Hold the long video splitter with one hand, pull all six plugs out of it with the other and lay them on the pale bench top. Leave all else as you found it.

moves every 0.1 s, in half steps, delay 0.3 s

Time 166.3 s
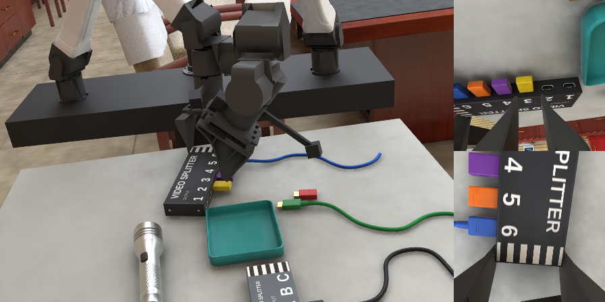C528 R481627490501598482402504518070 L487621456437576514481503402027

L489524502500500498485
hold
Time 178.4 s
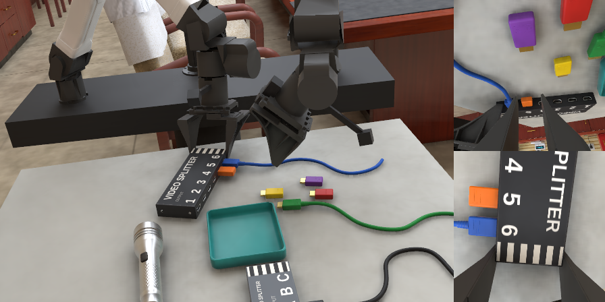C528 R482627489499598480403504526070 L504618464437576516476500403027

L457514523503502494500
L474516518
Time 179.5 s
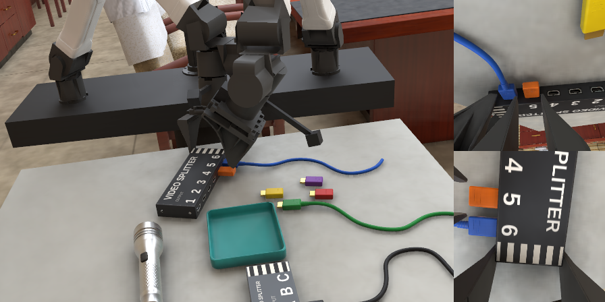C528 R481627488499598480404504526070 L490623470440578519474504404027

L486524510504502499485
L491516504
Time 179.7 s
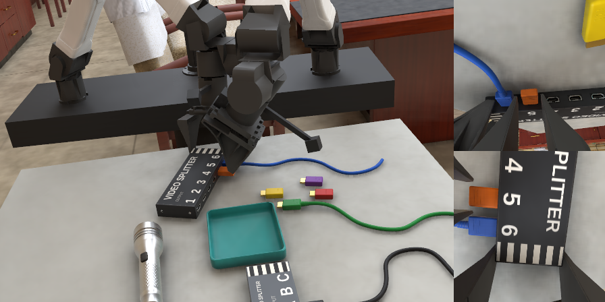C528 R481627488499598480404504526070 L489625469440578519473504404027

hold
hold
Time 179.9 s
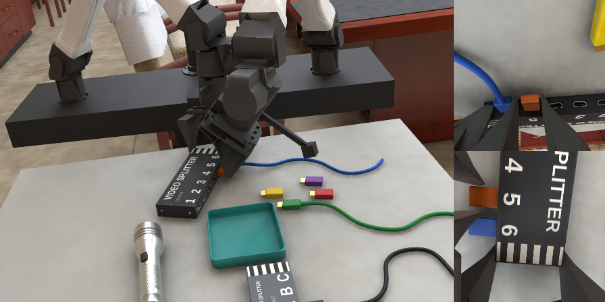C528 R481627488499598480404504526070 L488627470440578520473504404019

hold
L495514507504500501490
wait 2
R355596594549518554500 L562524493499492473500
R291590611555532577500 L630534479493484448500
R283586613555536579500 L694540474492478421500
R300586608554534575500 L736534467492474411500
R373580585542520548500 L681494463496484455500
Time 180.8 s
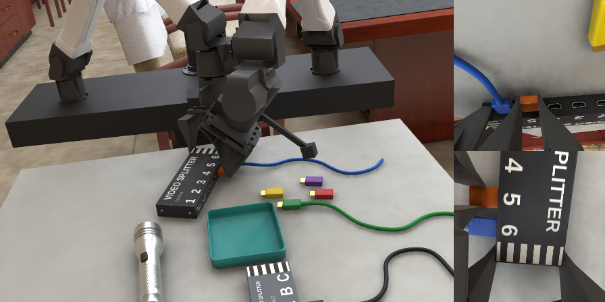C528 R481628489498598480404503527070 L489627469441578519474504404019

R456574561531496520500 L537442484505506531500
R460588566535492519500 L468456486505514552500
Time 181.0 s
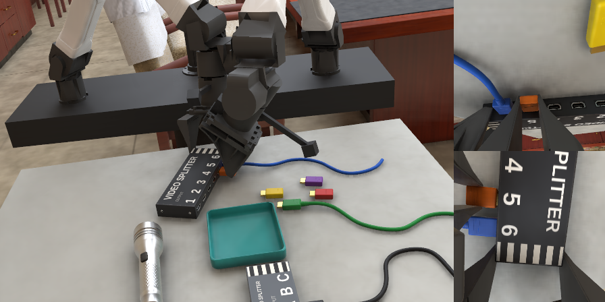C528 R480628489497598481404502529070 L497628467452587514477503403019

R446604576541494522500 L470498474502506537500
R441606579542494524500 L494536479501500514500
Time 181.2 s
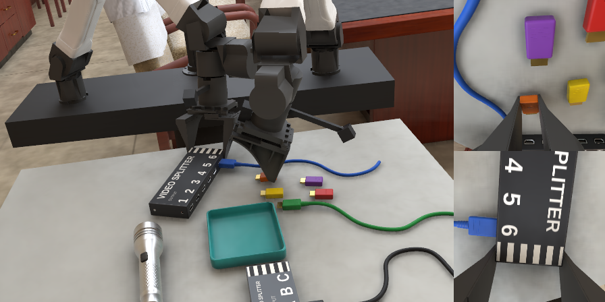C528 R480627489497598480405503530070 L511627463457590512483505402019

R443606581 L503550494505498505500
R441606577542494524500 L508542499
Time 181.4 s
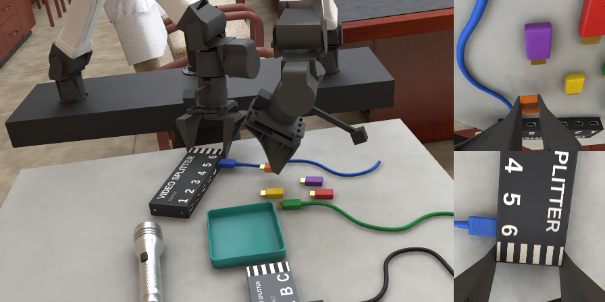C528 R481627489498598480405504530070 L507623463442580515478503402019

R440606577 L508532501504498501500
L505528505
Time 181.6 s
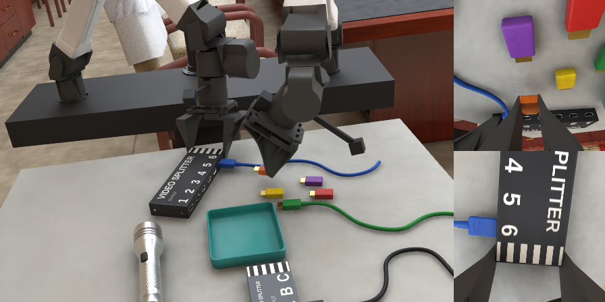C528 R481627489498598480405504530070 L507626461440578516478503403019

hold
hold
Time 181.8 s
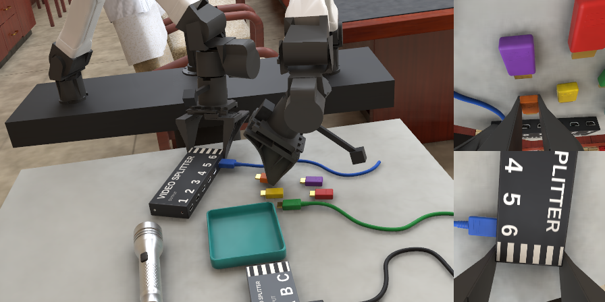C528 R481627489498598480405504530070 L507628461439578516479503402019

R462558552526498515500 L507528505504500499510
R482518531511500506500 L505522505504500499508
R489518528509496504500 L496490501500500500500
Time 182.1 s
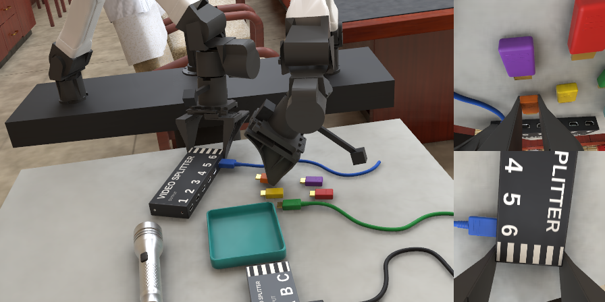C528 R481627489498598480405504530070 L507628461439578516479504402019

R496524534511488504500 L489456506
R504520535512480502500 L483438513508496499500
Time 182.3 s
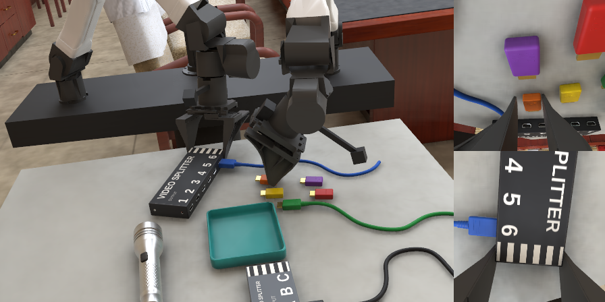C528 R481626489498598479405505530070 L507628461439577517479505402027

R510516532510474502500 L474430520514494502500
R514516533510470502500 L471446527520490504500
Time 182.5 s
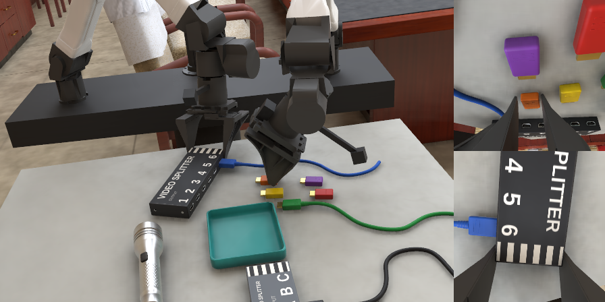C528 R481626489498598478404505528070 L507627463439577519479507403027

R516516533510472502500 L473466538528488505500
R517518531510474502500 L475480548534486504500
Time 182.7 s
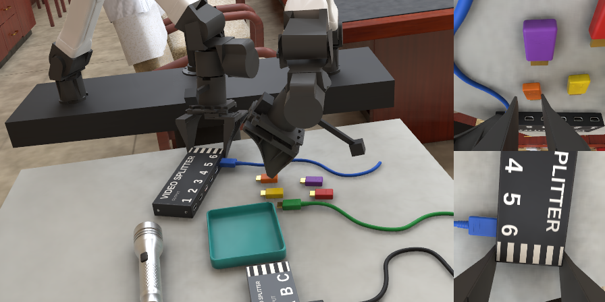C528 R481626489499597477403505524070 L505622466440576522481513403027

R515518531512476502500 L475490550536486502500
L475500546532488502500
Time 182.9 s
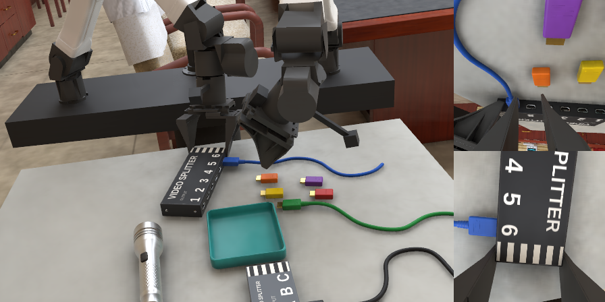C528 R482626489500597477402505518070 L503620469438574527484522404027

L477512539528490501500
L479520529520494502500
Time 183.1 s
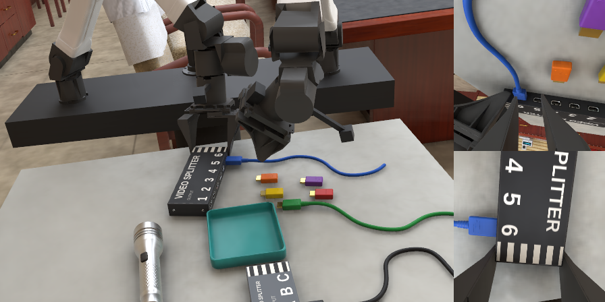C528 R483626489501597477401504514070 L502619474436570532489532406027

L482524523516496501500
L487520516
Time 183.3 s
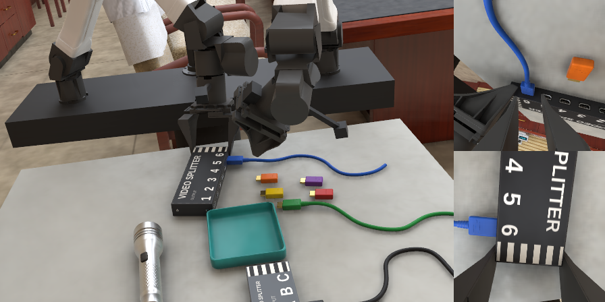C528 R483626489501597477401504513070 L500618476435568534491539408027

hold
hold
